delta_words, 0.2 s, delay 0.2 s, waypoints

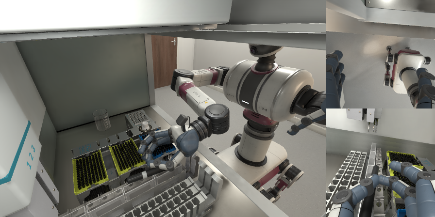R -46 322 290, -87 27 -42, -48 -23 84, 0, tips 0 -10 142, 23 25 147, 0 2 142, -23 27 148. L 397 276 279, 0 100 0, -49 0 87, 126, tips 0 76 145, 23 -74 147, 0 -74 147, -23 -74 147. Camera 475, -2 49 87, 100 3 0

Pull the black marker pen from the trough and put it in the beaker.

R right 6 up 3 away 1 tipaway 0 open 14t500483503i500571488m500523505r500569487 L right 0 tipaway 0
